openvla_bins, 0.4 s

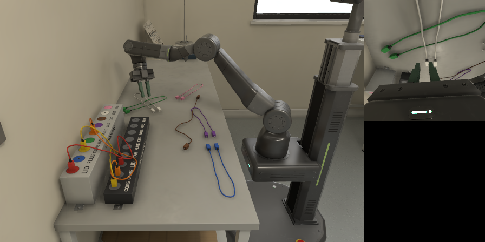R -178 -131 1320, 20 98 3, 88 -19 43, 22. Base. Camera 567, 0 -89 -46

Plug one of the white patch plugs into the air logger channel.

129 131 135 127 131 127 51 128 128 128
